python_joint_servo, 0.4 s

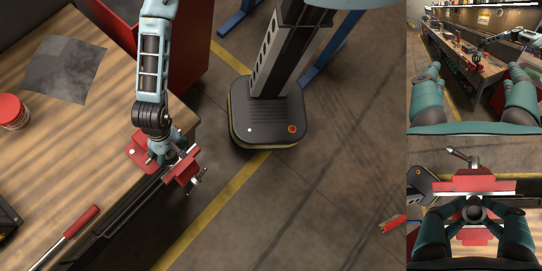R joints -61 110 27 74 -56 53 -149, 473 -517 1030, 14 15 -98, 70 -71 -1, 22, tips 19 -19 129, 19 19 130, -19 18 129, -19 -18 129. L joints 24 24 0 111 -76 82 -124, 462 95 1312, 10 -99 -10, -97 -12 19, 112, tips 19 66 131, 19 -66 131, -19 -66 131, -19 66 131. Torso joints 873. Camera 714 -462 1910, -31 4 -95, 4 100 3
right.servo_j([-1.060, 1.927, 0.465, 1.290, -0.979, 0.923, -2.592])
right.gripper.move(0.022)
right.move_thumb(0.019, -0.019, 0.129)
right.move_index(0.019, 0.019, 0.130)
right.move_middle(-0.019, 0.018, 0.129)
right.move_ring(-0.019, -0.018, 0.129)
left.servo_j([0.425, 0.416, 0.005, 1.937, -1.324, 1.426, -2.161])
left.gripper.move(0.112)
left.move_thumb(0.019, 0.066, 0.131)
left.move_index(0.019, -0.066, 0.131)
left.move_middle(-0.019, -0.066, 0.131)
left.move_ring(-0.019, 0.066, 0.131)
torso.move(0.873)

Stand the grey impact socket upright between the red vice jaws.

right.servo_j([-1.085, 1.964, 0.418, 1.274, -0.909, 0.869, -2.629])
right.gripper.move(0.007)
right.move_thumb(0.019, -0.009, 0.126)
right.move_index(0.020, 0.002, 0.123)
right.move_middle(-0.018, 0.003, 0.123)
right.move_ring(-0.018, -0.004, 0.123)
left.servo_j([0.426, 0.416, 0.005, 1.938, -1.324, 1.426, -2.160])
